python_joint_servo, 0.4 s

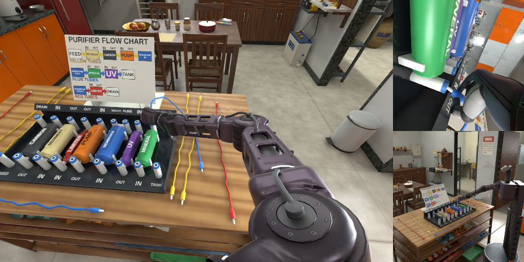R joints 56 47 -76 72 -18 -18 25, 685 -293 106, 76 -49 -44, 57 81 9, 3, tips 14 27 90, 16 48 91, 6 38 53, -9 36 47, -18 35 43. Torso joints 752. Base. Head -41 46. Camera 112 -56 615, 53 -45 -72, -65 -76 0
arm.servo_j([0.969, 0.815, -1.318, 1.248, -0.311, -0.312, 0.437])
arm.gripper.move(0.003)
arm.move_thumb(0.014, 0.027, 0.090)
arm.move_index(0.016, 0.048, 0.091)
arm.move_middle(0.006, 0.038, 0.053)
arm.move_ring(-0.009, 0.036, 0.047)
arm.move_little(-0.018, 0.035, 0.043)
torso.move(0.752)
base.move(0.000, 0.000, 0.000)
head.move(-0.710, 0.798)

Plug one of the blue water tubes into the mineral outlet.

arm.servo_j([0.975, 0.817, -1.334, 1.260, -0.294, -0.325, 0.429])
arm.gripper.move(0.000)
arm.move_thumb(0.018, 0.047, 0.079)
arm.move_index(0.020, 0.029, 0.077)
arm.move_ring(-0.009, 0.035, 0.047)
arm.move_little(-0.018, 0.035, 0.042)
